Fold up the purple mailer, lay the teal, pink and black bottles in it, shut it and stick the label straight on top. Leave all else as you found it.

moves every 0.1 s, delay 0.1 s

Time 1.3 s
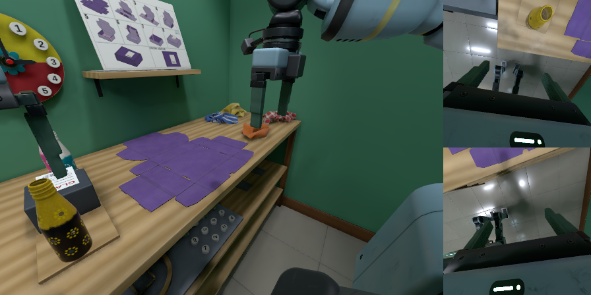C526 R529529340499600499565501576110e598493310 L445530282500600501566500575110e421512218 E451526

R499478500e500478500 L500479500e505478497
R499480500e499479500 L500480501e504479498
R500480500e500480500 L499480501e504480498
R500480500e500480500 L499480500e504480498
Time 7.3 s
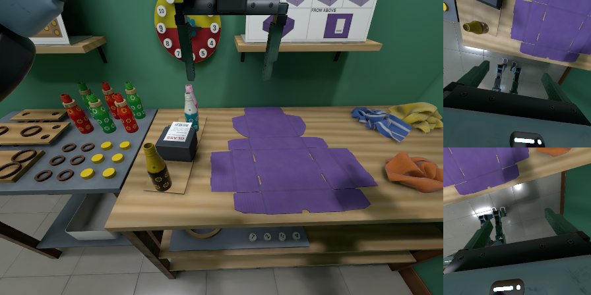C544 R606526294500600499600500500110e627489223 L507527320501600500600499500110e443508288 E500543

B512461504
B512461504
B512462504
B512463503
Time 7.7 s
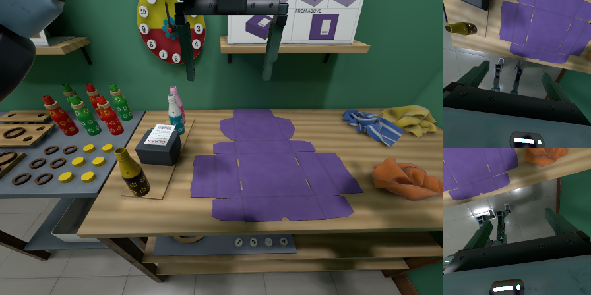C544 R606526294500600499600500500110e627489223 L507527320501600500600499500110e443508289 E500543

B511464503
B510465503
B509467503
B509469503
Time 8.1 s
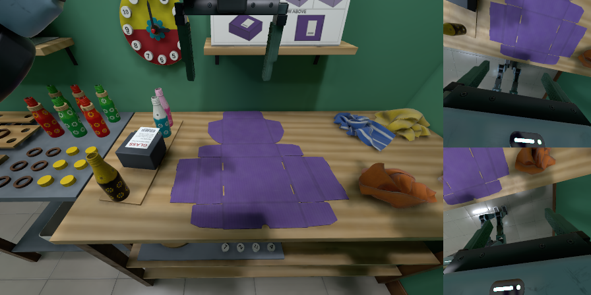C544 R606526294500600499600500500110e627489223 L507527320501600500600499500110e443508289 E500543

B509471503
B509473502
B508475502
B507478502
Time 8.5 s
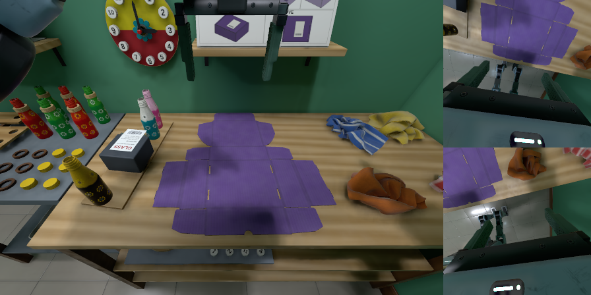C544 R606526294500600499600500500110e629489223 L507527320501600500600499500110e445508289 E500543

B506480502
B505483502
B504485501
B503488501
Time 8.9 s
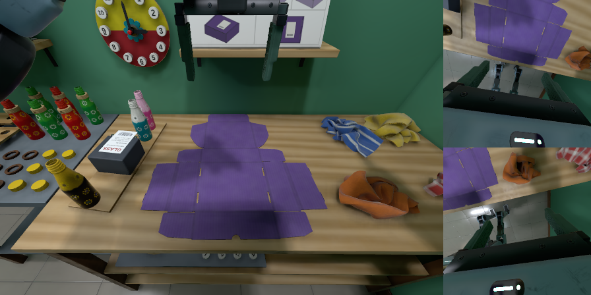C544 R606526294500600499600500500110e629489223 L507527320501600500600499500110e445508289 E500543

B503491501
B502493501
hold
hold
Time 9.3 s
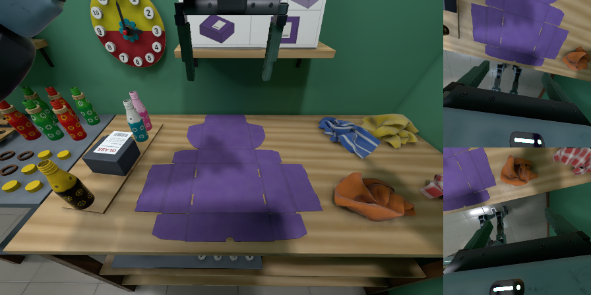C544 R606526294500600499600500500110e629489223 L507527320501600500600499500110e445508289 E500543

hold
hold
hold
hold
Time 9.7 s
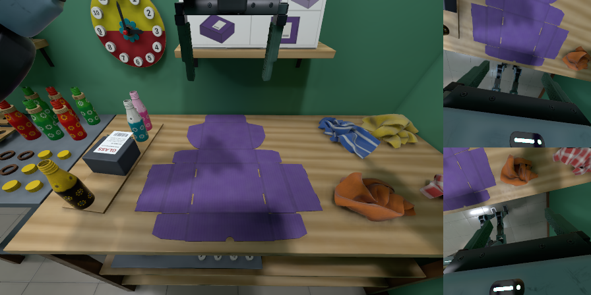C544 R606526294500600499600500500110e629489223 L507527320501600500600499500110e445508289 E500543

hold
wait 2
R501500500500501500500
R504500499501503501500
R506501497501505502500
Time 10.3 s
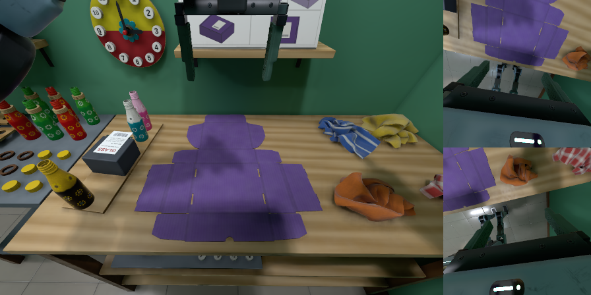C544 R607526294499600500600501497110e629490223 L507527320501600500600499500110e445508289 E500543

R509502495502507503500
R511502495502509504500
R513503494502511505500
R514505494502512506500
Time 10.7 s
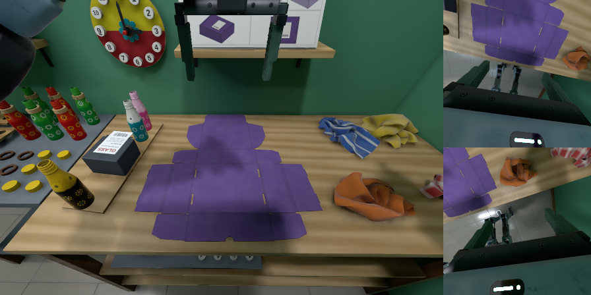C544 R611527292494600503599507486110e633494219 L507527320501600500600499500110e445508289 E500543

R515507493502514508500e517524489
R515509493502516509500e518528490
R514511494502516510500e517529490
R513513495501516511500e517533491
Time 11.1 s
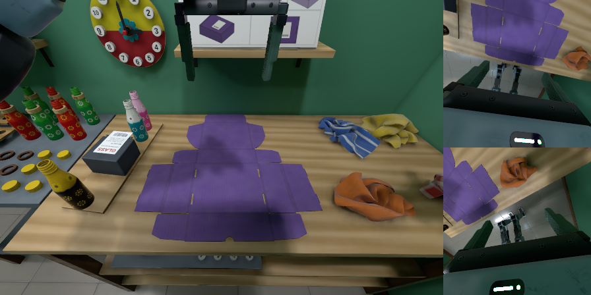C544 R617530289482598509591520464110e641505214 L507527320501600500600499500110e445508289 E500543

R510515497500517512500e516535495
R506517499499517513500e515538498
R503518502498516514500e513539502
R498519505497515514500e511541507
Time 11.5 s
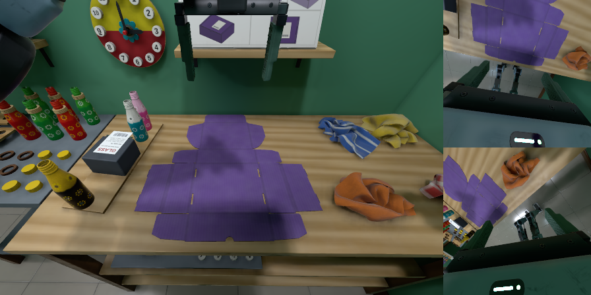C544 R620537289466593514574536443110e647522213 L507527320501600500600499500110e445508289 E500543

R493520509497514514500e509543512
R488520513496512514500e507544518
R483519517495509514500e503542523
R479519520495506512500e500538529
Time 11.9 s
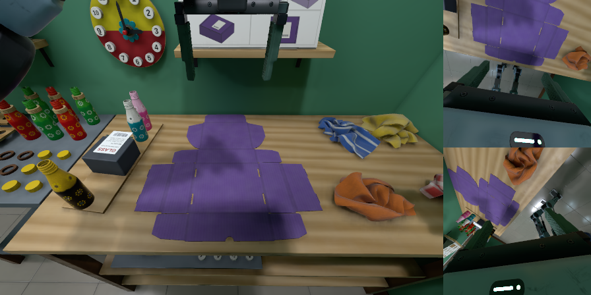C544 R614547295448584516552546428110e650540221 L507527320501600500600499500110e445508289 E500543

R475520524496502509500e496534534
R473520527497497506500e493526536
R472520529499493503500e490520539
R472520529500490500500e488515538
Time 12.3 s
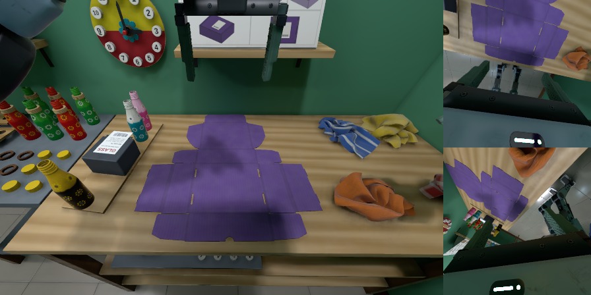C544 R604554305442581511552547428110e647552236 L507527320501600500600499500110e445508289 E500543

R473521528502488497500e487509536
R474520527503486495500e486504534
R474519525503486494500e486499532
R475517524504486493500e486496529
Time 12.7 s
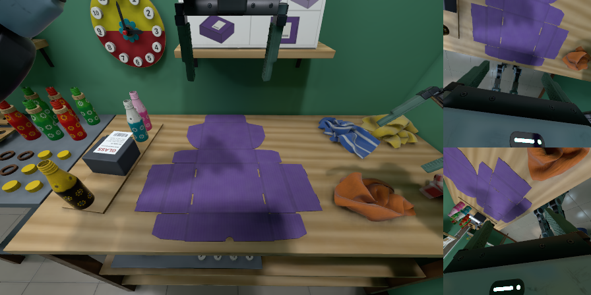C544 R592563317446584502568545442110e641554251 L507527320501600500600499500110e445508289 E500543

R475516523504485492500e484494530
R476513521504485491500e483492529
R478512519504486490500e483489527
R480510517505486489500e484485524
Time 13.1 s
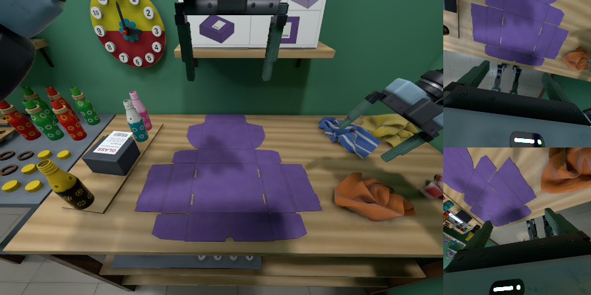C544 R582569326458590496584538461110e634551264 L507527320501600500600499500110e445508289 E500543

R483507516504487489500e484485521
R486506515504488489500e483485521
R488505514504489489500e485484517
R490503513504490489500e486485514
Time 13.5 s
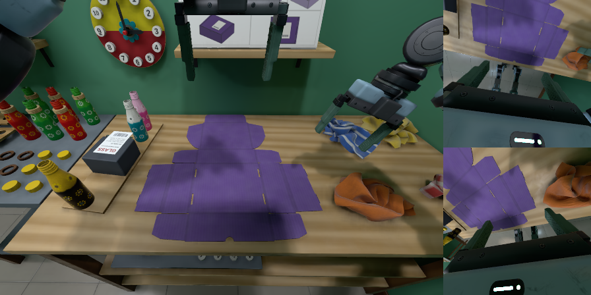C544 R575572333476597495596523482110e627544272 L507527320501600500600499500110e445508289 E500543

R492501512504491489500e487484512
R494500510503492490500e488484510
R496500509502493491500e488488510
R497498509503494492500e489487509
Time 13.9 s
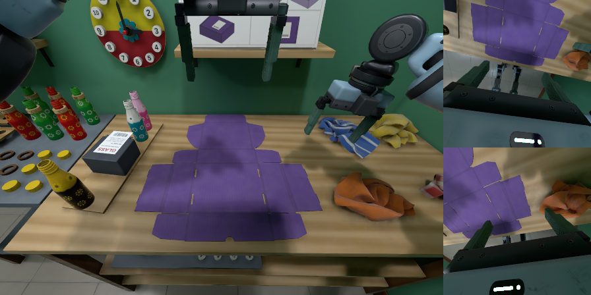C544 R572572337489599497599511493110e621538277 L507527320501600500600499500110e445508289 E500543

R498500507502495493500e492489505
R499497505502496494500e494490504
R500498504501497495500e495494503
R500500502501498497500e497496501
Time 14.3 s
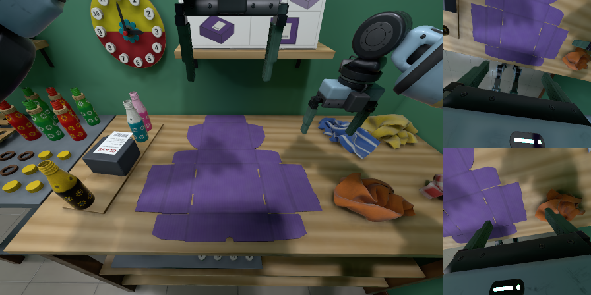C544 R572571340499600500600501500110e618534279 L507527320501600500600499500110e445508289 E500543

R500499502501499499500
hold
hold
R498505505500500500488 L489515509500500500488e485499500
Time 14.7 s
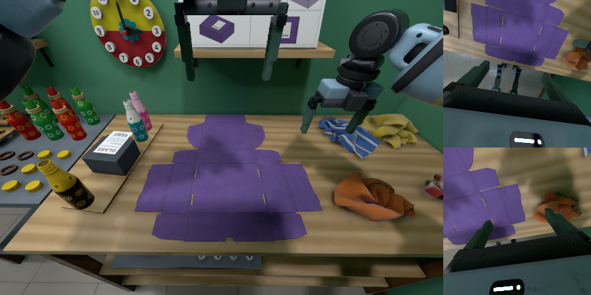C544 R572571340500600500600500501110e618533279 L507528320501600501600499500110e445508289 E500543

R497512510500500500473 L477531519500500500473e471500500
R496516513 L467540526e466504501
R496517514500500500475 L466543527500500500475e469511503
R496518514 L466545527
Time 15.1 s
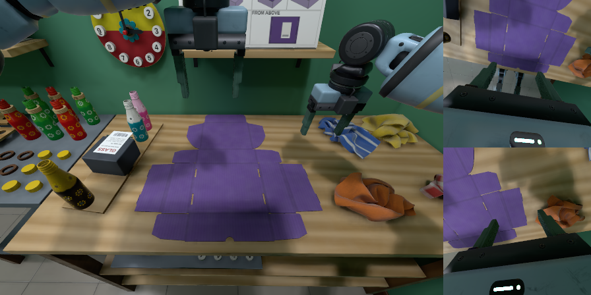C544 R570578346500600500600500501067e615535282 L493545331501600500600499500067e432510290 E500543

R497518514500500500483 L465545527500500500483
R496518514 L465544528
R496517514500500499484 L466545528500500500484
R496518514 L466545527
